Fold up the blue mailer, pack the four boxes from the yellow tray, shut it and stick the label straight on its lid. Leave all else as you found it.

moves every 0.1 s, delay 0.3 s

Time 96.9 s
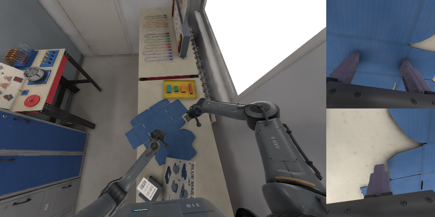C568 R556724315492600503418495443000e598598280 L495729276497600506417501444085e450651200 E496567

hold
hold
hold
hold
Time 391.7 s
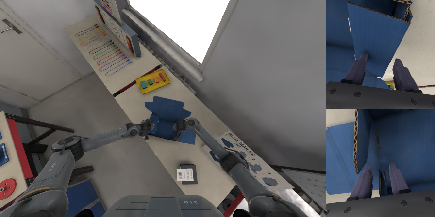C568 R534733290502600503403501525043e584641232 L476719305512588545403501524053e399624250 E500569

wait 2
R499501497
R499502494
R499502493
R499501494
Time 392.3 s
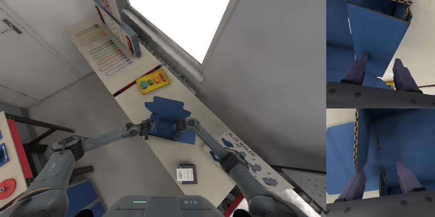C568 R534733290502600503403501525064e584641232 L476719305512588546403501524053e399624250 E500569

hold
hold
hold
R498500498
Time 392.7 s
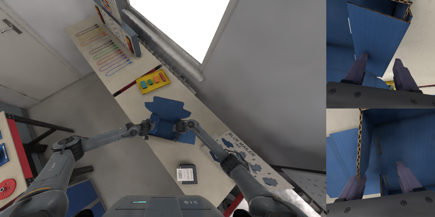C568 R533734288502600503403501525064e584641230 L476719305512588546403501524053e399624250 E500569

R497501497500500500460
R498501498500500500460
R500500499500500500460
hold
hold
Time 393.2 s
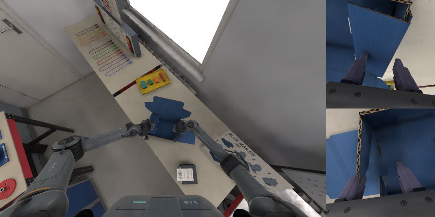C568 R532734287502600503403501525064e584641230 L476719305512588545403501524053e399624250 E500569

R500500500500500500468
hold
hold
hold
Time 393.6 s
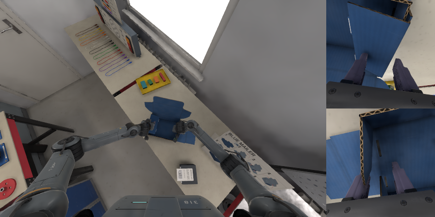C568 R532734287502600503403501525040e584641230 L476719305512588545403500524053e399624250 E500569

R499500502501500500500
R499500504502500500478
hold
R500500501
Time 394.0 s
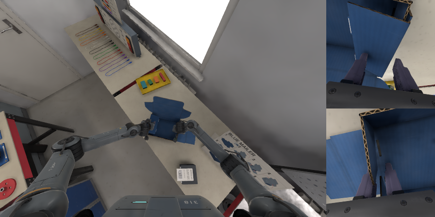C568 R532734287502600504403501525022e584641230 L476719305512588545403500524053e399624250 E500569

hold
hold
R500503500
R500506500
R500509500
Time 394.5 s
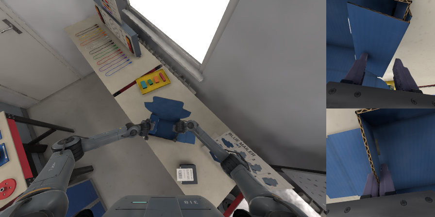C568 R532734288502600505403500525006e585641230 L476719305511588545403500524053e399624250 E500569

R501511499
R502513498
R503514498
R502512498
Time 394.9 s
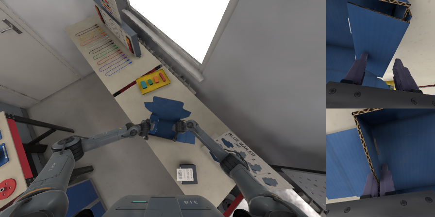C568 R532735289501600505403500525007e584641231 L476719305511588545403500524053e399624250 E500569

hold
hold
hold
R503508497495500501500
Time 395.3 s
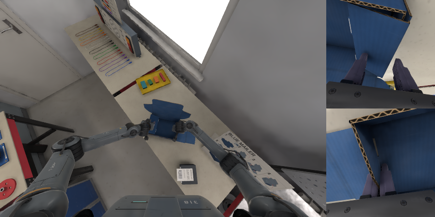C568 R532737289501600506403500525007e584641231 L476719305511588545403500524053e399624250 E500569

R502508496490500502500
R502508497488500502500
R501507498488500503500
R501506498491500502500
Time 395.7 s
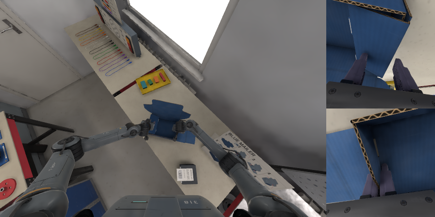C568 R532737289500600502403500525007e583641232 L476719305511588545403500524053e399624250 E500569

hold
hold
L498512501500500500487
L497523501500499500473e510505502
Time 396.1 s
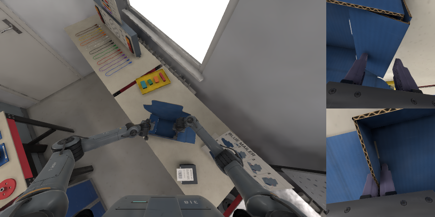C568 R532738288498600492403500525007e578641235 L476719305511588545403500524053e399624250 E500569

L496527501501498502500e513506502
L493525502501498504470
L491519502501497505500
L491517502501497507490
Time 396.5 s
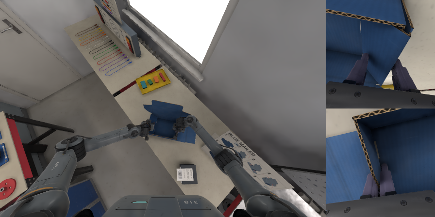C568 R532738288498600492403500524007e577641236 L476726305511588545403500523041e401625250 E500569

L493512501501498505488
L496507500501498503500
hold
L498506500
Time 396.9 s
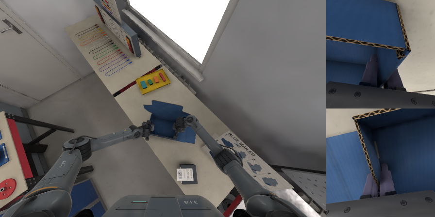C568 R532738288498600491403500524007e577641236 L473732306504588547402493520015e406627250 E500569

L498509500501499502500
L498511500
L498514499
L498515499
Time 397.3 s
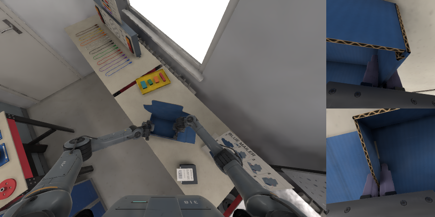C568 R532738288498600491403500524007e577641236 L473732306504588547402494520015e406628250 E500569

L498516499
L498516499501499502510
L498514498501498502506
hold
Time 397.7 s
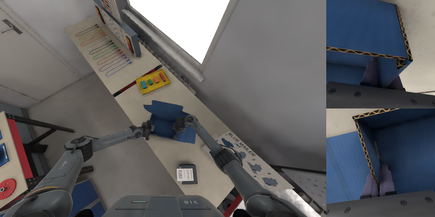C568 R532738288498600491403500524007e577641236 L473734306504588547402494520016e407628250 E500569

hold
hold
L498510499
hold
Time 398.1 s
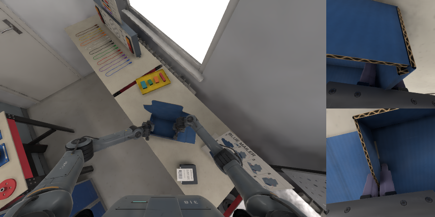C568 R532738288498600491403500524007e577641236 L473735306504589546402494520022e408629250 E500569

hold
L498506499
L498502498
L498498498503499502500
L498496497503499502478
L499497498
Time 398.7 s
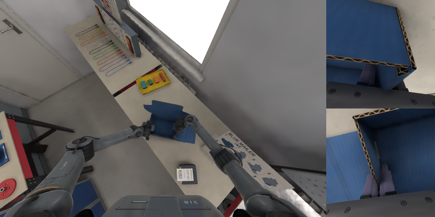C568 R532738288498600490403500524007e577641236 L473735306503589545402494520022e408629250 E500569

L499498500502499500500
hold
hold
hold
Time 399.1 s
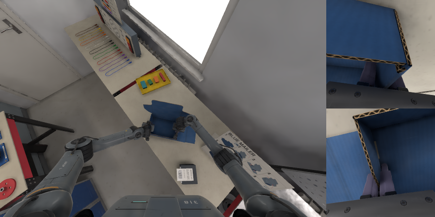C568 R532737288498600490403500524007e577641236 L472734305501588547402492518022e407629250 E500569

hold
hold
L498504501
L498506501
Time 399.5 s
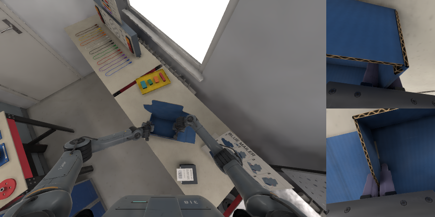C568 R532738288497600491403500524007e577641236 L472733305504588547402494520014e406628249 E500569

L498508501
L498510501e510503503
L498513501501498503500
L498515501
L498515500500498503500
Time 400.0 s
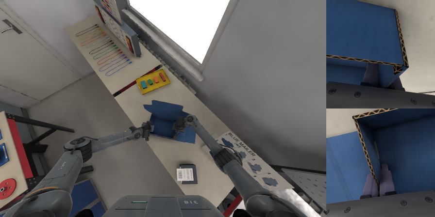C568 R532738288498600490403500524007e577641236 L473734305505588547402495520014e406628249 E500569

hold
hold
hold
L501500499500500500500
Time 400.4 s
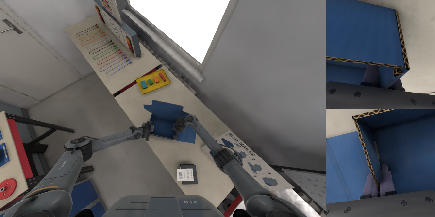C568 R532738288498600490403500525007e577641236 L473734305505588547402495520014e407628250 E500569

hold
L500501500
hold
hold
